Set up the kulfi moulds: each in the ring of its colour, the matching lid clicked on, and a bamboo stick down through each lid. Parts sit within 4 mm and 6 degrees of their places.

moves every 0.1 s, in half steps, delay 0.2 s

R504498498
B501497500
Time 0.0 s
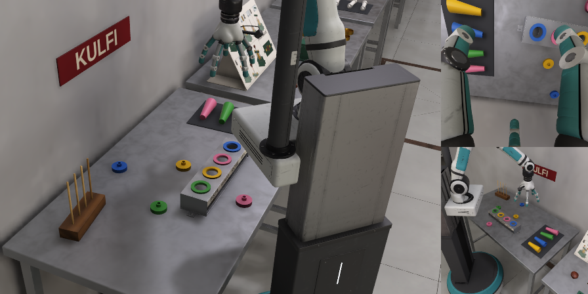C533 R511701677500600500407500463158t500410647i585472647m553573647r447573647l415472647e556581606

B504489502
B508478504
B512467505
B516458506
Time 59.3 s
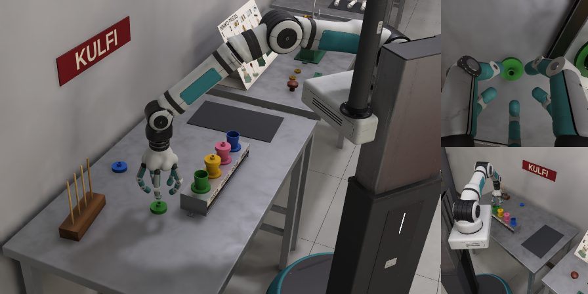C533 R461767586501600500552500415058t500463647i535489646m522530646r478530646l465488646e544649610

hold
hold
R503524503
R502548504t500502499i499500500m500499500r501500500l501501500
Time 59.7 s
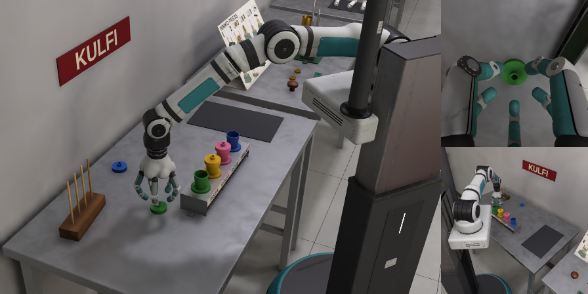C533 R461769585500600500552500415058t500463647i535489646m522530646r478530646l465488646e544651610

R503552503t500505499i496501500m498497500r502497500l504502500
R503536501499500503500t500505500
R503518501i496501500m497497500r502497500l504501500
R503506501t500504500i496501500m497497500r502497500l504501500
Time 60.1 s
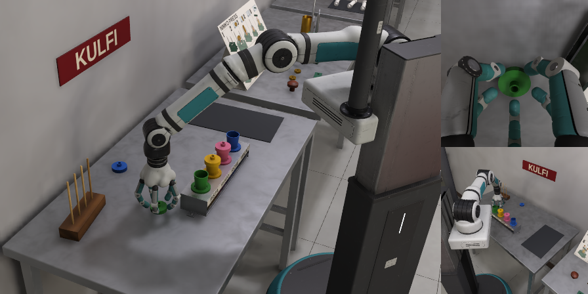C533 R461778586500600500552500415054t500466646i533489646m521528646r479529646l467489646e543658610

Rt500501500i496501500m500501500r502497500l504501500
Rt500505498i493503497m496494497r504494497l507502497
R503494501t500517492i478507489m486480489r514481489l522507489
R504472500t500526486i466511479m478470479r521471479l534511479
R507442501t500527485i465511477m478469477r522470478l535512477
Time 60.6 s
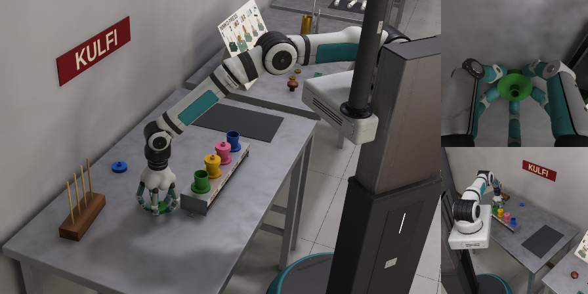C533 R461780586500600499552500415048t500469646i530490646m519526646r481526646l470490646e543660610

R522420506
R537410510t500525486m479470478
R548410514i466512478r521471479l533512478
R557416516
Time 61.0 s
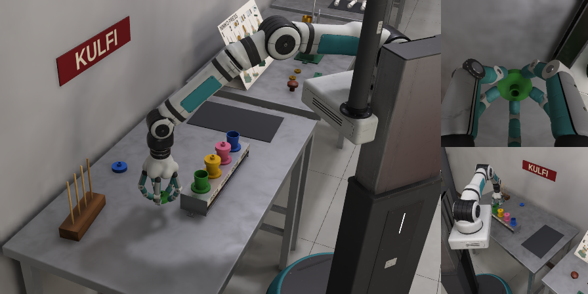C533 R465765587499600499552500415045t500471645i528490645m518525645r482525645l472490645e545642610

R565420519
R570424519
R575432522
R577442521
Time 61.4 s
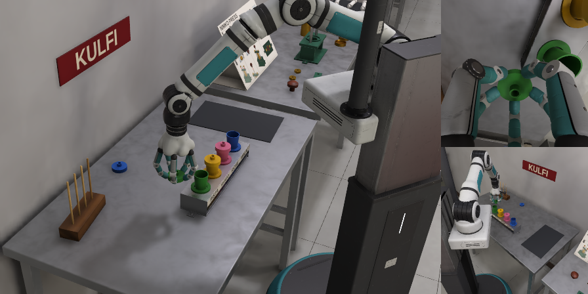C533 R478748590499600499552500415045t500471645i528490646m518525645r482525645l472490645e554620613

R568468520
R553494516
R530506509
Ri466513477m480469478l533513478
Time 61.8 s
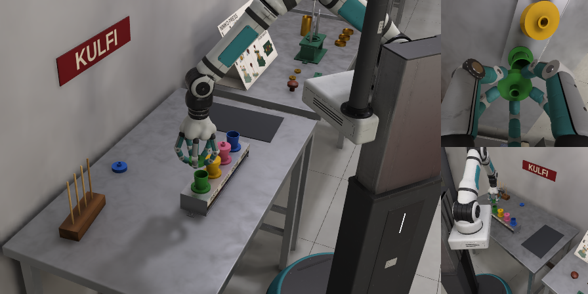C533 R491741594499600499552500415045t500471645i528490646m518525645r482525645l472490645e562608615

hold
hold
R502522505489500500500
R501544508480500500500
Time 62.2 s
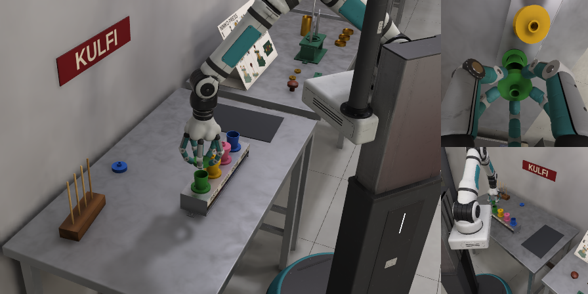C533 R493742595499600499552500415045t500471645i529490646m518525645r482525645l472491645e563607615

R501546508485500500500
R501534502
R503520497
R501508493504500500500
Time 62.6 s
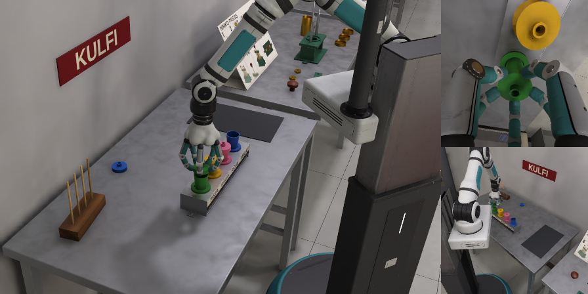C533 R492749596500600490552492415045t500471645i529490646m518525645r482525645l472491645e560610618

R502504495509500500500
R502506499513500501500
R501506502513500499500
R500504500509500500500
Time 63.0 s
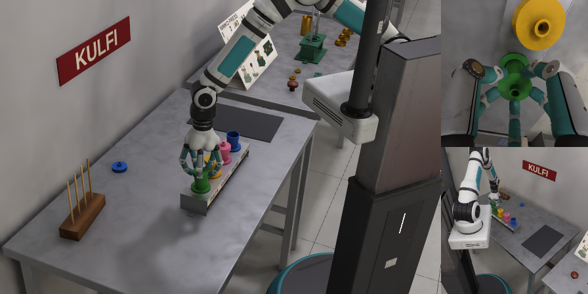C533 R493752595500600496552497415045t500471645i529490646m518525645r482525645l472491645e558613615

R502500499504500500500
hold
hold
hold
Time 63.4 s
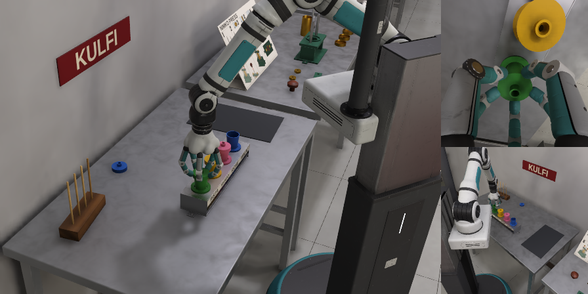C533 R492753595500600500552500415045t500471645i529490646m518525645r482525645l472491645e558614614

R503508501
R503518501
R503522501
R503528501i465513476m480468477r520469478l533514478
Rt500526485i464511476m478469476r522470477l535511477
